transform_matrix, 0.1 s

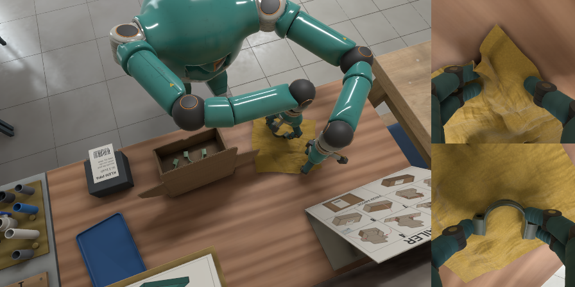R 444 168 819, 1 0 -100, -86 -50 -1, 58, tips 0 -40 145, 12 29 146, -12 42 146. L 574 215 796, -1 0 -100, 63 -77 0, 44, tips 0 31 144, 12 -29 145, -12 -32 145. Base. Camera 715 -179 1646, -33 13 -93, 33 94 1
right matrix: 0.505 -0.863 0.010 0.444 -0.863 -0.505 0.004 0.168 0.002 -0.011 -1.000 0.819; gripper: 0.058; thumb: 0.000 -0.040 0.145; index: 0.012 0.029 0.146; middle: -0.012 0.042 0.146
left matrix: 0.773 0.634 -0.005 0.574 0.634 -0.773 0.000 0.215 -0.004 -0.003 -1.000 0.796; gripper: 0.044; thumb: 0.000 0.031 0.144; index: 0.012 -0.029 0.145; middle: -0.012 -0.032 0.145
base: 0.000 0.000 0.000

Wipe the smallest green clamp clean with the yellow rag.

right matrix: 0.506 -0.862 0.013 0.471 -0.862 -0.506 0.005 0.177 0.002 -0.013 -1.000 0.804; gripper: 0.044; thumb: 0.000 -0.005 0.135; index: 0.012 0.012 0.142; middle: -0.012 0.013 0.141
left matrix: 0.770 0.638 -0.005 0.575 0.638 -0.770 -0.009 0.216 -0.010 0.003 -1.000 0.782; gripper: 0.047; thumb: 0.000 0.033 0.145; index: 0.012 -0.031 0.146; middle: -0.012 -0.031 0.147
